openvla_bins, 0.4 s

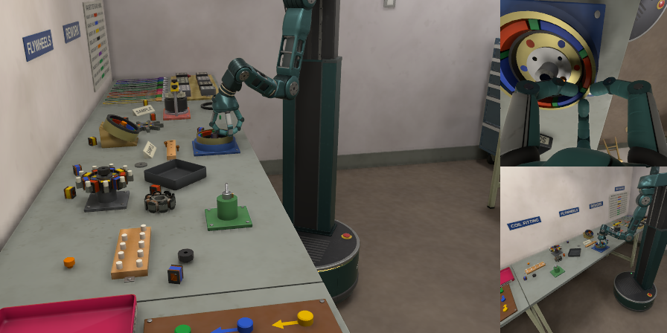R -75 -112 1738, 12 94 31, 93 0 -36, 22, tips 0 -19 136, 17 10 136, -17 10 136. Base. Camera 1321, -2 -94 -34

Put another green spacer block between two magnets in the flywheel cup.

128 124 127 128 128 128 41 128 129 127 128 128 128 128 128 128 128 128 128
